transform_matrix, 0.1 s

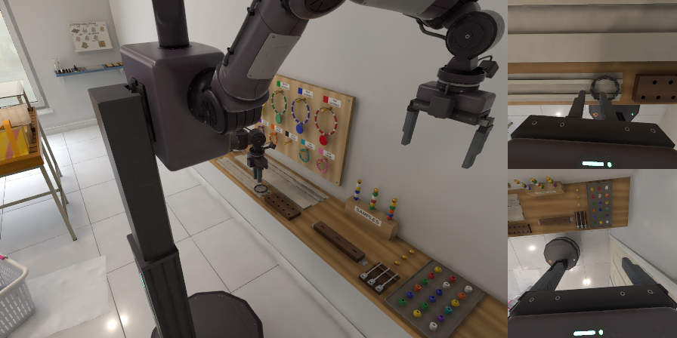R 370 -506 522, 0 0 -100, 0 -100 0, 110. L 439 215 53, 0 0 -100, -10 -100 0, 26. Base. Camera -214 -731 793, 48 71 -51, 82 -57 -2
right matrix: 1.000 -0.001 -0.002 0.370 -0.001 -1.000 0.002 -0.506 -0.002 -0.002 -1.000 0.522; gripper: 0.110
left matrix: 0.995 -0.097 0.004 0.439 -0.097 -0.995 0.001 0.215 0.004 -0.002 -1.000 0.053; gripper: 0.026
base: 0.000 0.000 0.000

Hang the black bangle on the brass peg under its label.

left matrix: 0.995 -0.098 0.004 0.440 -0.098 -0.995 0.001 0.217 0.004 -0.001 -1.000 0.052
